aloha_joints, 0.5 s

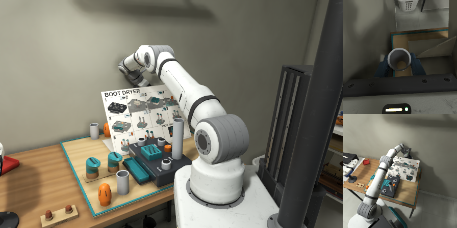R joints 64 62 46 -41 73 -81, 260 -729 196, -54 -31 -78, -50 87 0, 42. Torso joints 528. Base. Camera 228 565 574, -6 -94 -35, -100 5 3
[1.118, 1.085, 0.808, -0.709, 1.281, -1.419, 0.38, 0.528, 0.000, 0.000, 0.000]

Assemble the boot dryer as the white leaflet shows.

[1.095, 0.889, 0.859, -0.687, 1.317, -1.609, 0.28, 0.528, 0.000, 0.000, 0.000]
